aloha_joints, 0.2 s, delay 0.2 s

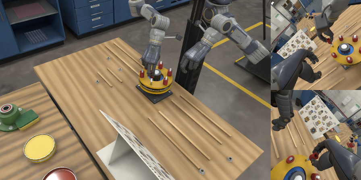R joints -23 86 -75 48 55 -69 38, 534 253 196, 0 0 -100, 83 56 -1, 17, tips 15 31 124, 24 64 125, 6 64 125, -11 43 56, -22 42 51. L joints 87 73 -59 113 76 -88 12, 418 372 249, 0 0 -100, -100 8 0, 33, tips 15 -23 124, 24 -71 125, 7 -71 125, -10 -40 66, -21 -39 59. Torso joints 621. Base. Camera 1129 872 896, -45 -56 -70, -80 59 4
[1.520, 1.278, -1.026, 1.970, 1.327, -1.544, 0.208, 0.34, 0.015, -0.023, 0.124, 0.024, -0.071, 0.125, 0.007, -0.071, 0.125, -0.010, -0.040, 0.066, -0.021, -0.039, 0.059, -0.407, 1.504, -1.305, 0.838, 0.955, -1.202, 0.668, 0.18, 0.015, 0.031, 0.124, 0.024, 0.064, 0.125, 0.006, 0.064, 0.125, -0.011, 0.043, 0.056, -0.022, 0.042, 0.051, 0.621, 0.000, 0.000, 0.000]

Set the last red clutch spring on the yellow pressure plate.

[1.520, 1.277, -1.025, 1.970, 1.327, -1.544, 0.208, 0.34, 0.015, -0.024, 0.124, 0.024, -0.071, 0.125, 0.007, -0.071, 0.125, -0.010, -0.040, 0.066, -0.021, -0.039, 0.060, -0.387, 1.475, -1.315, 0.876, 0.926, -1.176, 0.697, 0.03, 0.016, 0.043, 0.120, 0.022, 0.057, 0.124, 0.006, 0.058, 0.123, -0.011, 0.043, 0.055, -0.021, 0.041, 0.051, 0.621, 0.000, 0.000, 0.000]
